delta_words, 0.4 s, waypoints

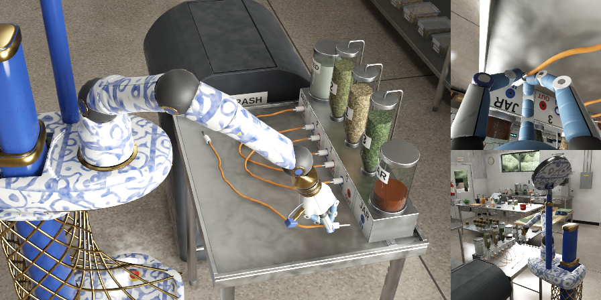R 280 1160 1120, 41 91 9, -20 -1 98, 6, tips 0 -15 145, 5 7 142, -5 9 143. Base. Camera 1205, 1 63 77, 100 -2 0

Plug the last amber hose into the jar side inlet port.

R right 22 down 5 away 4 ccw 9 open 10t500524486i478483480m522482480 B500500500
